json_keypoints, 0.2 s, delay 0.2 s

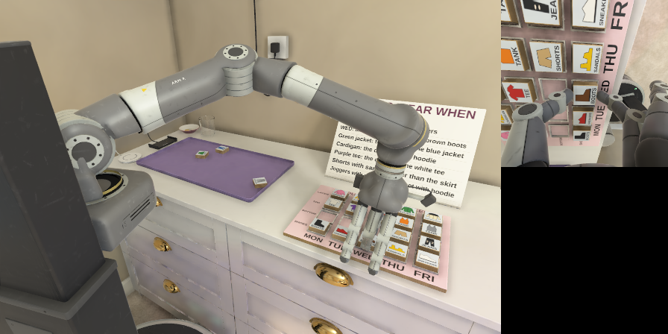R 250 -607 42, -1 8 -100, -96 27 4, 41, tips 0 -32 175, 30 116 164, 0 32 178, -30 118 163. Base. Camera -382 -500 533, 85 26 -45, 27 -96 -4
{"arm": {"points": [251.5, -616.2, 161.2, 279.4, -615.1, 40.5, 220.3, -598.3, 42.6], "thumb": [0.0, -32.5, 175.2], "index": [30.3, 115.5, 164.4], "middle": [0.0, 32.3, 178.2], "ring": [-30.3, 117.7, 163.2]}, "base": [0.0, 0.0, 0.000]}

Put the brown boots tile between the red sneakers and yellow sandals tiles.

{"arm": {"points": [253.7, -613.6, 168.0, 285.4, -613.1, 47.1, 217.4, -594.6, 49.9], "thumb": [0.0, -37.6, 175.1], "index": [30.3, 117.0, 163.5], "middle": [0.0, 35.8, 178.2], "ring": [-30.3, 117.9, 163.3]}}
